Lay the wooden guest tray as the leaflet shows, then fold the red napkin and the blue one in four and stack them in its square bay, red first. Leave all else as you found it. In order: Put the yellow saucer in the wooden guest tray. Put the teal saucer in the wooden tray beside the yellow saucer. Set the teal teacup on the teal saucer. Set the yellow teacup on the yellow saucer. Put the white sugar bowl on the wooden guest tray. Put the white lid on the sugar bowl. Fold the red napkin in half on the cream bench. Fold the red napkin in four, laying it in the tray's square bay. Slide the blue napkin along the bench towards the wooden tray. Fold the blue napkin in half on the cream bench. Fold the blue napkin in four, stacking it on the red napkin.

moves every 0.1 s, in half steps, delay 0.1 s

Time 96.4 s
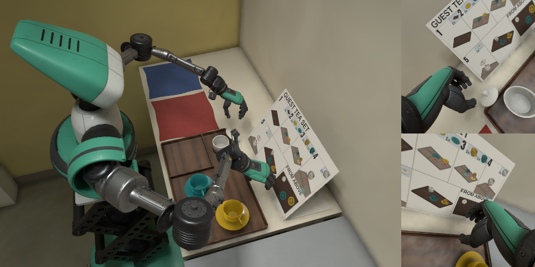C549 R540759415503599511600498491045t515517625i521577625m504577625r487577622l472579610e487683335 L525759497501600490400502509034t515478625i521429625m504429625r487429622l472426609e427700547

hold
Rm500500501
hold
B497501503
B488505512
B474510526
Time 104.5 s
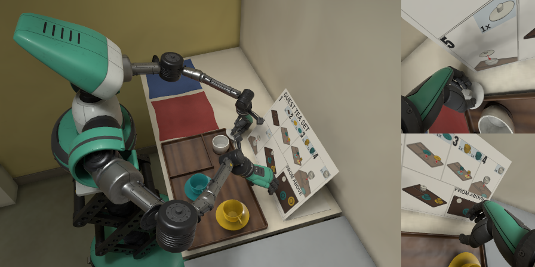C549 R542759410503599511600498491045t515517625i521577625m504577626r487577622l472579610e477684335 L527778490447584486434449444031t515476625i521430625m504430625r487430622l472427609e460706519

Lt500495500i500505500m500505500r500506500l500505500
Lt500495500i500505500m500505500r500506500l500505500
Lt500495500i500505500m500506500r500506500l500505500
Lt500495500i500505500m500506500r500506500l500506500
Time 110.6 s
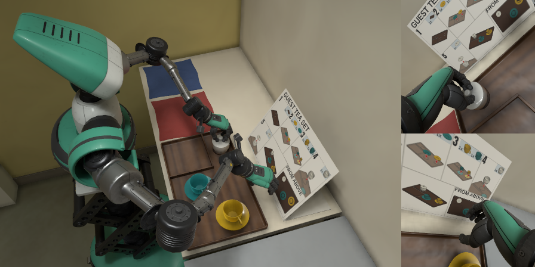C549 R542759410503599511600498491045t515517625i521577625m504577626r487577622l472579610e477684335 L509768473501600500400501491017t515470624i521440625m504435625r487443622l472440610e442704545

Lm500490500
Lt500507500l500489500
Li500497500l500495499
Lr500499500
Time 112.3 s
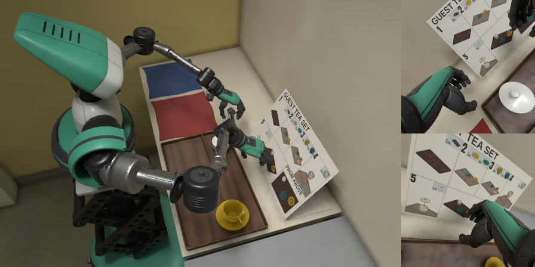C549 R538759442502599510600499492045t515517625i521577625m504577626r487577622l472579610e492684360 L523760500501599490400501506045t515483624i521423625m504423625r487423622l472421609e429697556

L506498511
hold
L500500500
hold
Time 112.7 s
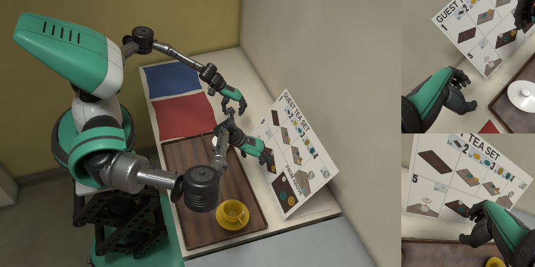C549 R538759442502599510600499492045t515517625i521577625m504577626r487577622l472579610e492684360 L524759503500599489400501508045t515483624i521423625m504423625r487423622l472421609e428697556

hold
B498500502
B489502511
B474504525
B458506541
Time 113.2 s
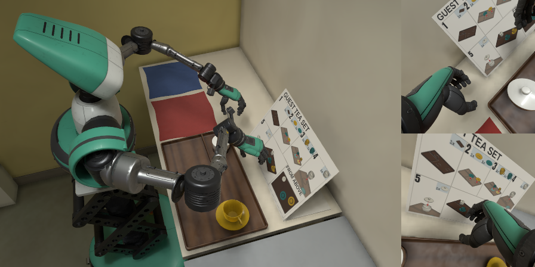C549 R535760446501599510600500495045t515517625i521577625m504577626r487577622l472579610e490684362 L519760506500599489400500505045t515483624i521423625m504423625r487423622l472421609e420697556

B446507552
B439508558
B438508559
B442508557
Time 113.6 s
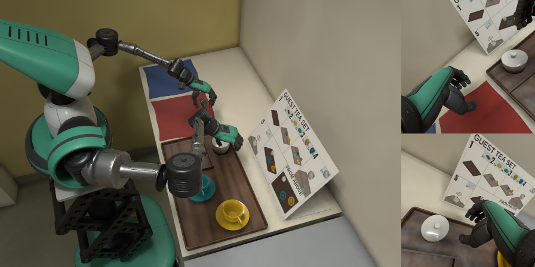C549 R507759462500599510599498511045t515517625i521577625m504577626r487577622l472579610e478684373 L482759519503599489401502489045t515483624i521423625m504423625r487423622l472421609e378697554

B450507549
B463505537
B478503522
hold
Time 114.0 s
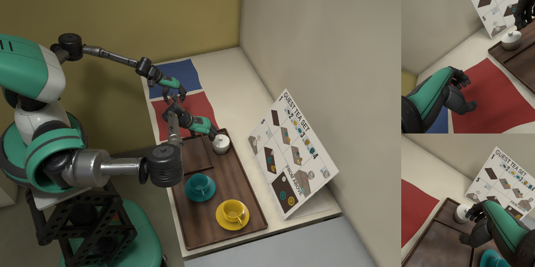C549 R488758471500599510598498521045t515517625i521577625m504577626r487577622l472579610e469684379 L456759525504599490402502479045t515483624i521423625m504423625r487423622l472421609e353697549

hold
hold
hold
hold
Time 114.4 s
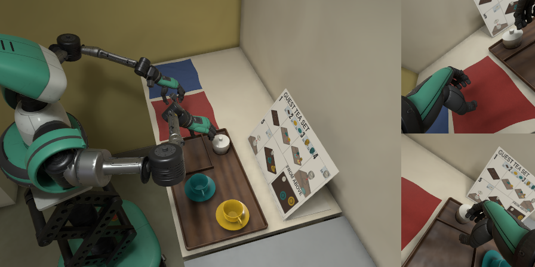C549 R489760472499599510598499522045t515517625i521577625m504577626r487577622l472579610e468684380 L457760526503599490402501478045t515483624i521423625m504423625r487423622l472421609e349697548

hold
hold
hold
hold
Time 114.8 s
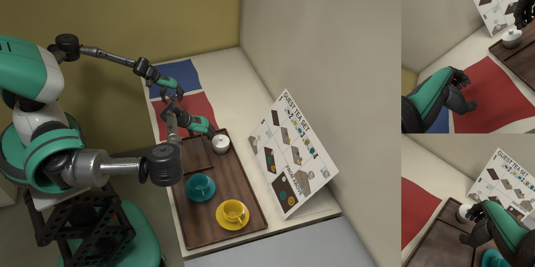C549 R487759472499599510598499522045t515517625i521577625m504577626r487577622l472579610e468684380 L456759525504599490402501478045t515483624i521423625m504423625r487423622l472421609e349697548

hold
R489510519 L501510514
R479522541 L504522530
R469538567 L508540551
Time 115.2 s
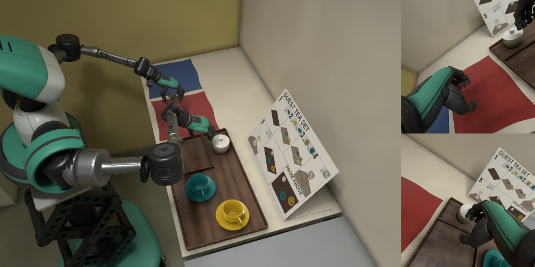C549 R486761475499599511598499522045t515517625i521577625m504577626r487577622l472579610e468685384 L456761528504599490402501478045t515483624i521423625m504423625r487423622l472421609e349698548

R464546583e493528590 L510550563
R458552594e484532601 L511556573
R457552593e476536604 L510556575
R456550590e468540597 L510554572
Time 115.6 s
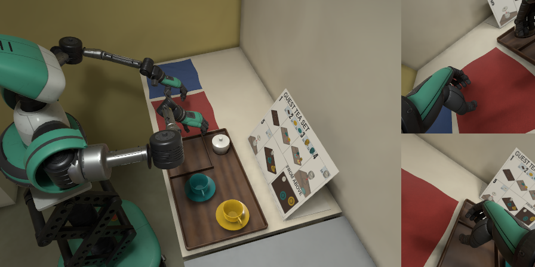C549 R479770491499599510598499522045t515517625i521577625m504577626r487577622l472579610e467690398 L459771540503599489402501478045t515483624i521423625m504423625r487423622l472421609e351701548

R460548583e464540588 L510552563
R472544562 L510538552
R483540534 L505528535
R495524513 L504512518
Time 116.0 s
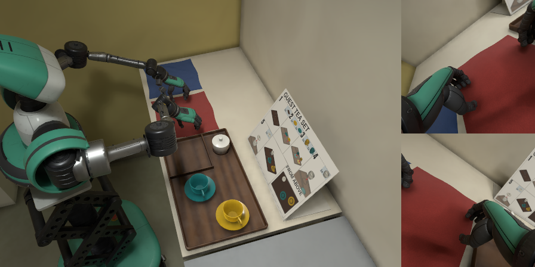C549 R472780505499599510598499522045t515517625i521577625m504577626r487577622l472579610e460698415 L461780552503599489402501478045t515483624i521423625m504423625r487423622l472421609e355705546

L502504505
R500500500 L501498503503500499500
hold
L500500500
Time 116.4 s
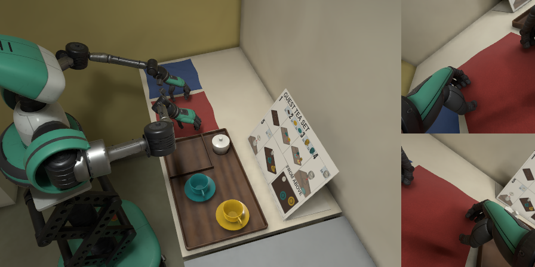C549 R472782506499599511598498522045t515517625i521577625m504577626r487577622l472579610e458700417 L461781554504599490402502478045t515483624i521423625m504423625r487423622l472421609e356706545

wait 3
L498498499
R499498497 L498498499
hold
hold
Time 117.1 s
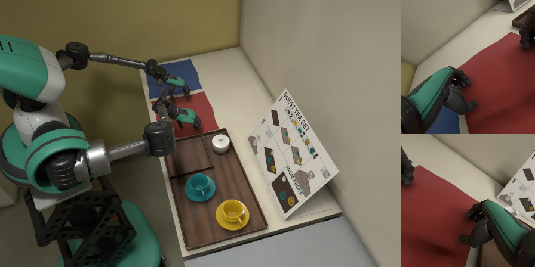C549 R472782506499599511598498522045t515517625i521577625m504577626r487577622l472579610e459700417 L461781553504599490402502478045t515483624i521423625m504423625r487423622l472421609e356706545

hold
R499506502 L498504499
R496516502 L496516500500498500500
R494522503 L495524502
R496524502 L496524500
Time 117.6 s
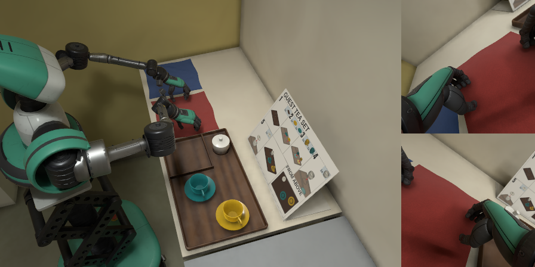C549 R471784507499599511598498522045t515517625i521577625m504577626r487577622l472579610e458702418 L460783553504599490403501477045t515483624i521423625m504423625r487423622l472421609e356707545

R499518502 L498518499
R500514500 L499516497
Rm500501500
R500512500 L500514500m500500501
